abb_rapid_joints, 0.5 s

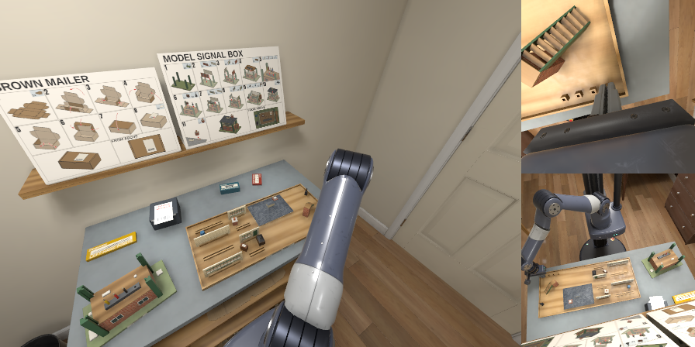R joints 56 61 62 0 56 -54, 376 -473 37, 0 0 -100, -3 -100 0, 4. Torso joints 516. Base. Camera 16 108 755, 68 -39 -62, -50 -87 0
MoveAbsJ [56.2,61.3,62.5,-0.1,56.3,-54.5], vmax, fine, tool0;
g_MoveTo 3.6;
Set_torso [516.3];
Set_base [0.0,0.0,0.0];

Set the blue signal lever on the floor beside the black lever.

MoveAbsJ [53.1,54.1,71.7,-0.1,54.1,-55.2], vmax, fine, tool0;
g_MoveTo 0.0;
